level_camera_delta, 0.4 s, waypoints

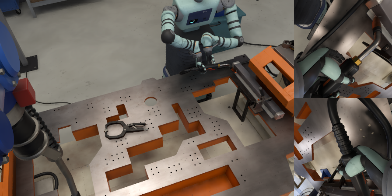R 330 1313 1396, 51 8 -86, -16 99 0, 4, tips 13 28 101, 18 50 102, 4 38 103. L 399 1318 1454, 22 26 -94, 10 -97 -24, 56, tips 13 -5 105, 18 -73 106, 4 -73 106. Base. Camera 1435, -5 75 66, 100 6 0

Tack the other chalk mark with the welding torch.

R500499501501499500496t501525490i500499500m503477483 L500502500500500500499t500500500i500500500m500500500 B500500500
